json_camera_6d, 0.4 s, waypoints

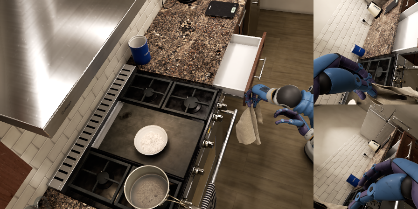R 598 69 1443, -99 -14 4, 14 -81 57, 38, tips 15 16 145, 23 68 142, 6 69 142, -11 70 138. L 438 -2 1315, -9 52 85, 46 78 -42, 0, tips 14 -37 144, 22 -51 143, 6 -52 143, -10 -44 138. Camera 2310, -17 -59 -79
{"right": {"position": [0.598, 0.069, 1.443], "rotation": [0.045, -0.571, -0.820, 0.137, -0.809, 0.572], "gripper": 0.038, "thumb": [0.015, 0.016, 0.145], "index": [0.023, 0.068, 0.142], "middle": [0.006, 0.069, 0.142], "ring": [-0.011, 0.070, 0.138]}, "left": {"position": [0.438, -0.002, 1.315], "rotation": [0.881, -0.354, 0.314, 0.464, 0.778, -0.425], "gripper": 0.000, "thumb": [0.014, -0.037, 0.144], "index": [0.022, -0.051, 0.143], "middle": [0.006, -0.052, 0.143], "ring": [-0.010, -0.044, 0.138]}}

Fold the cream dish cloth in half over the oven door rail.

{"right": {"position": [0.563, 0.093, 1.423], "rotation": [0.019, -0.546, -0.837, 0.303, -0.795, 0.525], "gripper": 0.040, "thumb": [0.015, 0.013, 0.144], "index": [0.023, 0.069, 0.142], "middle": [0.006, 0.069, 0.142], "ring": [-0.011, 0.070, 0.138]}, "left": {"position": [0.438, -0.001, 1.314], "rotation": [0.882, -0.353, 0.313, 0.463, 0.778, -0.425], "gripper": 0.000, "thumb": [0.017, -0.064, 0.139], "index": [0.020, -0.035, 0.136], "middle": [0.006, -0.041, 0.138], "ring": [-0.010, -0.045, 0.138]}}
